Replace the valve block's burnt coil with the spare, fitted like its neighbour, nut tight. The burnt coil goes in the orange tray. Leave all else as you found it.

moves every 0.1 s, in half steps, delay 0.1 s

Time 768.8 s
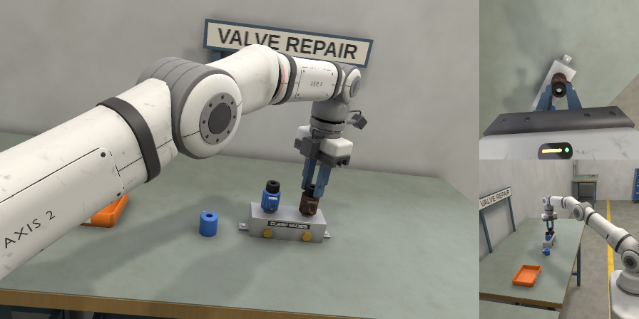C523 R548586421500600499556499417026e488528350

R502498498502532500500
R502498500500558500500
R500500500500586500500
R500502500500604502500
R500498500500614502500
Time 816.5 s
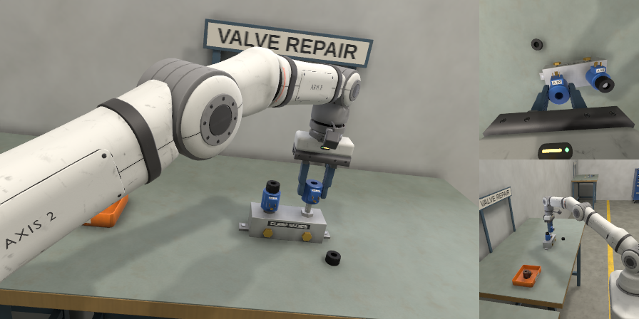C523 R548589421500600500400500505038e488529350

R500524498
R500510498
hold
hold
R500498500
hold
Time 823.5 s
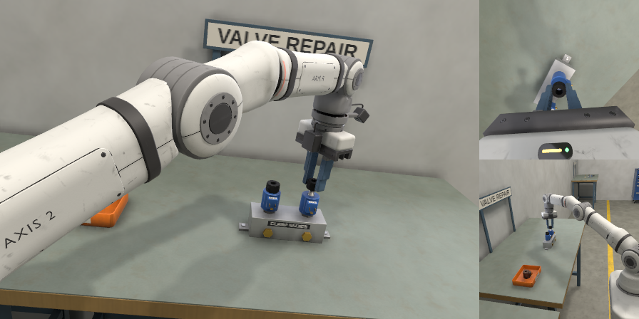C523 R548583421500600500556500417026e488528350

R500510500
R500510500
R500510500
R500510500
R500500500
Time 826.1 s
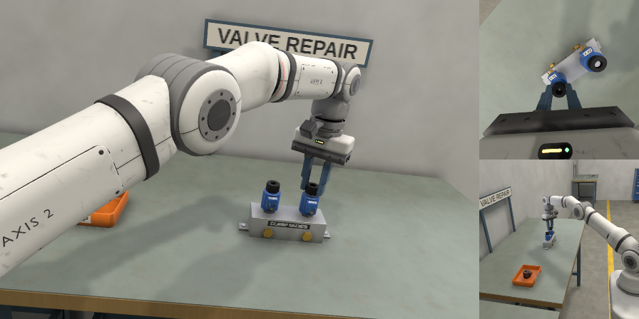C523 R548585421501600500420501560026e488528350

R500502500500618502500
R500502500500616502500
R500502500500616502500
R500502500500616502500
R500502500500616502500
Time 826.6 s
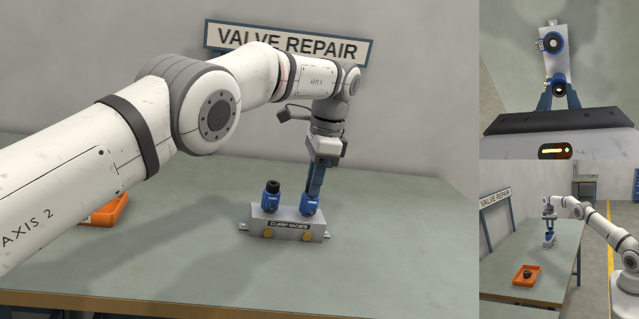C523 R548585421501600500512500599026e488528350

R500502500500618502500
R500502500500618502500
R500502500500616502500
R500502500500616502500
R500502500500616502500
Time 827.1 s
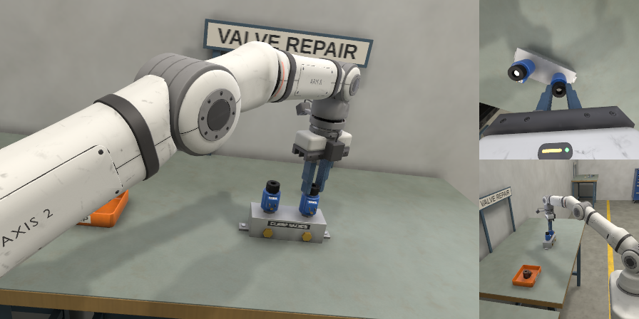C523 R548586421501600500592499540026e488528350

R500502500500616502500
R500502500499610504500
R500502500500572502500
hold
hold
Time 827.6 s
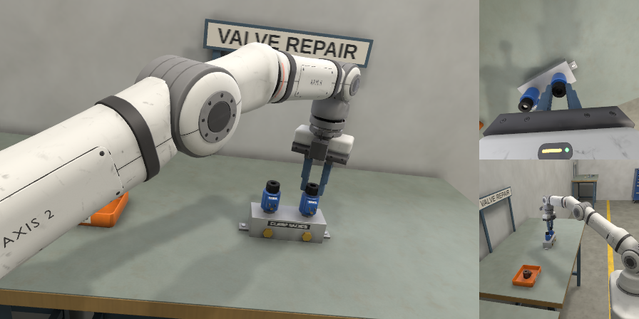C523 R548586421501600500591499458026e488528350

hold
R500502500500496502510
R500502500500488502500
R500502500502466502500
R500500500502442500500
R500498498502416500500
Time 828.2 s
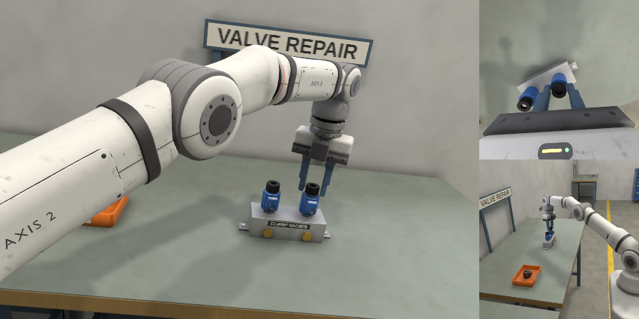C523 R548586421500600500595500468036e488529350

R500498500502396500500
R502500500502386500500
R500500500500382498500
R500498498500382498500
R500498500502384500500
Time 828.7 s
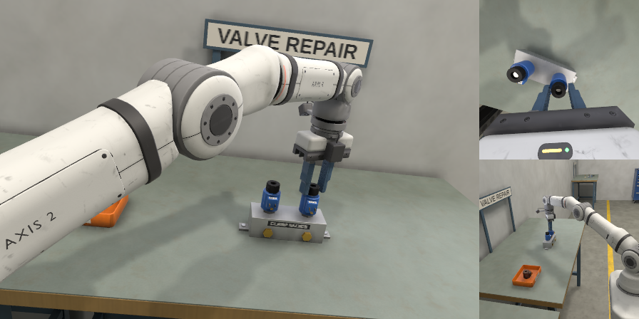C523 R549586421500600500584500555036e488529350

R500500500502384500500
R500500500500384500500
R498498500500382500500
R500500500502382500500
R500498498502384500500
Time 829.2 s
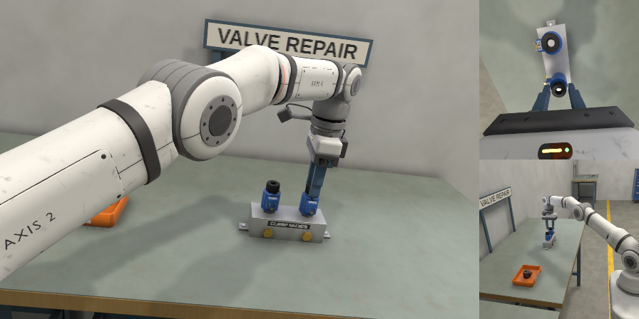C523 R548586421500600500494500600036e488529350

R500498498502384498500
R500500500500384498500
R500500500500384500500
R500500500500384500500
R500500500502382500500
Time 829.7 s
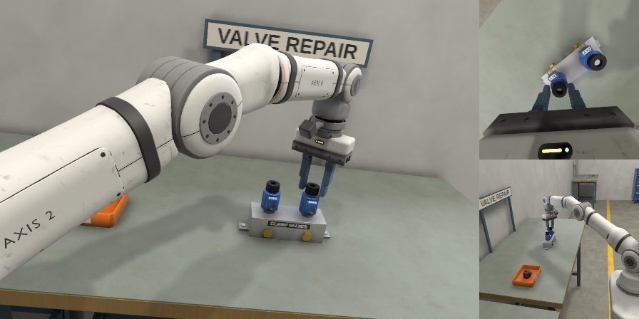C523 R548586421500600500411500545036e488529350

R500498500502382500500
R500498498502384498500
R500500498500384498500
R500498500500384498500
R500500502500384500500
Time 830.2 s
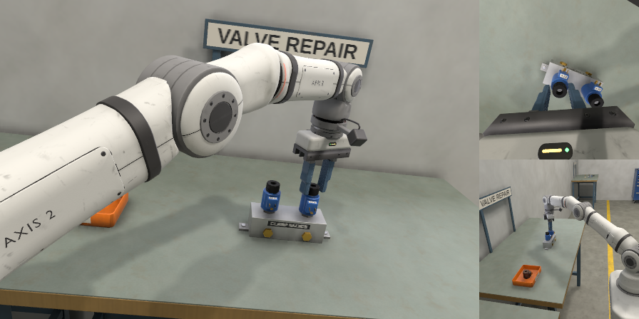C523 R549585421500600500416500445036e488528350

R500500500502384500500
R498498500502382500500
R500498498502382500500
R500502500500384500500
R500500500502392500464
